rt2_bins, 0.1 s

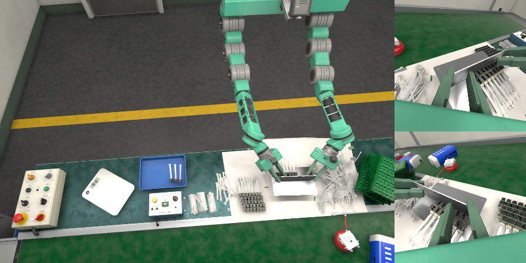R 835 -66 873, 67 55 -51, 63 -78 0, 28. L 836 60 873, 66 -56 -50, -65 -76 1, 28. Base. Camera 1171 -431 2018, -47 -1 -88, 3 100 -3

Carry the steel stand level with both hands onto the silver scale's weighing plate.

0 128 128 135 128 128 128 255 128 128 135 128 128 128 255 128 128 128
